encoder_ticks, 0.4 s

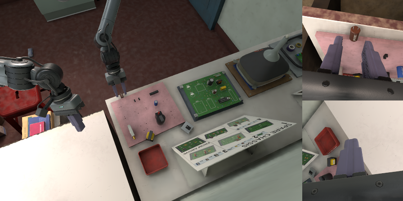R joints -11 66 -36 136 -6 -65 -62, 358 -274 274, 59 -6 -80, -56 -75 -36, 0. L joints -33 -6 -44 86 38 -25 -12, 190 -46 40, 48 -12 -87, 23 97 0, 34. Torso joints 612. Base. Camera 697 -187 970, -37 24 -90, 55 84 0
1922,2800,1637,3597,1976,1308,1341,0,1669,1975,1545,3022,2485,1769,1908,34,612,0,0,2048

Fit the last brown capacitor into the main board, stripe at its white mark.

1922,2799,1637,3598,1976,1308,1341,0,1697,1968,1535,2972,2504,1781,1952,25,611,0,0,2048
